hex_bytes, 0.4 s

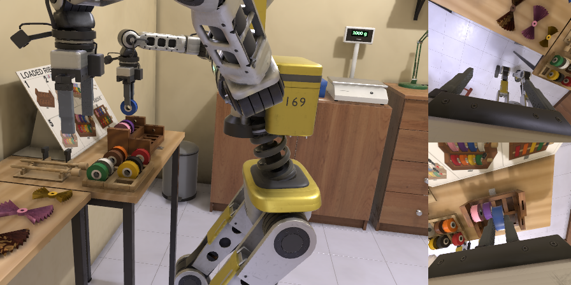R -277 301 1314, 0 100 0, 13 0 99, 20. L -232 189 671, 0 100 0, -4 0 100, 110. Base. Camera 458, 2 31 95, 100 -6 0

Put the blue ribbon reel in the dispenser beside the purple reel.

805809812800800800FFF800800800800800800000800800800
